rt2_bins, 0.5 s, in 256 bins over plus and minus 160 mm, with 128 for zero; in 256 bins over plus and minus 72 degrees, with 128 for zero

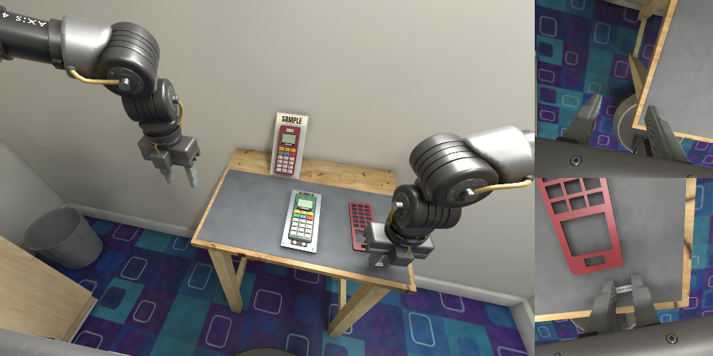R 399 -197 15, 0 0 -100, 5 -100 0, 19. L 482 281 110, 0 0 -100, -6 -100 0, 52. Base. Camera 129 13 541, 67 11 -73, 17 -99 0

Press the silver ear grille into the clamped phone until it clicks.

0 148 151 151 127 128 126 233 128 128 128 128 128 128 135 128 128 128
